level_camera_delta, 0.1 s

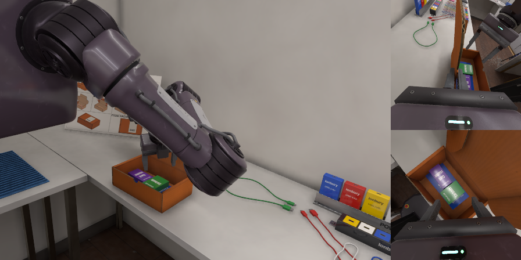R -75 468 875, -3 92 39, 95 -9 29, 76. L -110 431 1029, 55 55 -63, -64 -20 -74, 6. Base. Camera 1387, 3 37 93, 100 -8 0

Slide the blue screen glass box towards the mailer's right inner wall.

R492501509497482502520 L500500500500500500494
